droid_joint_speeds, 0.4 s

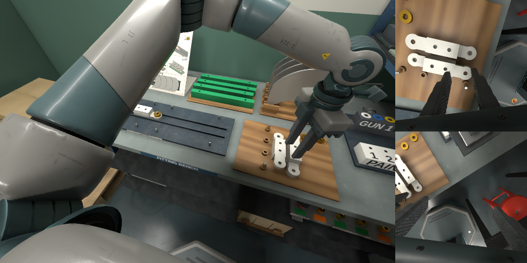R joints 129 53 -90 125 -58 106 -73, 419 -283 312, 7 -10 -99, -54 -84 4, 128. L joints 112 4 -106 97 -69 74 26, 517 -93 114, 0 0 -100, -88 -47 0, 40. Torso joints 549. Base. Head 26 48. Camera 126 32 513, 61 29 -74, 43 -90 0

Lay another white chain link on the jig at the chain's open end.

[0.00, 0.00, 0.00, 0.00, 0.00, 0.00, 0.00, 0.00, 0.02, -0.01, -0.17, -0.09, 0.04, -0.11, 1.01, 0.69, 0.000, 0.000, 0.000, 0.000, 0.00, 0.00]
